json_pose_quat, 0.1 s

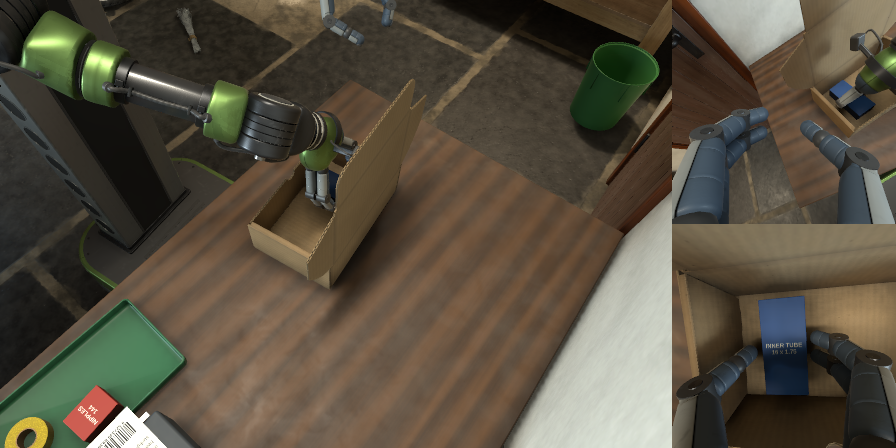R 546 55 44, 29 11 -95, 5 -99 -10, 58, tips 0 -39 145, 12 37 147, -12 37 147. L 492 227 241, 76 -16 -63, -51 -76 -41, 35, tips 0 27 145, 12 -25 147, -12 -26 147. Base. Camera 799 -376 745, -27 44 -86, 85 53 1
{"right": {"position": [0.546, 0.055, 0.044], "rotation": [0.052, -0.988, -0.016, -0.148], "gripper": 0.058, "thumb": [0.000, -0.039, 0.145], "index": [0.012, 0.037, 0.147], "middle": [-0.012, 0.037, 0.147]}, "left": {"position": [0.492, 0.227, 0.241], "rotation": [0.073, -0.838, 0.339, -0.421], "gripper": 0.035, "thumb": [0.000, 0.027, 0.145], "index": [0.012, -0.025, 0.147], "middle": [-0.012, -0.026, 0.147]}, "base": [0.000, 0.000, 0.000]}

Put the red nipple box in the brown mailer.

{"right": {"position": [0.545, 0.052, 0.091], "gripper": 0.059, "index": [0.012, 0.038, 0.147], "middle": [-0.012, 0.038, 0.147]}, "left": {"thumb": [0.000, 0.027, 0.146], "index": [0.012, -0.026, 0.147]}}
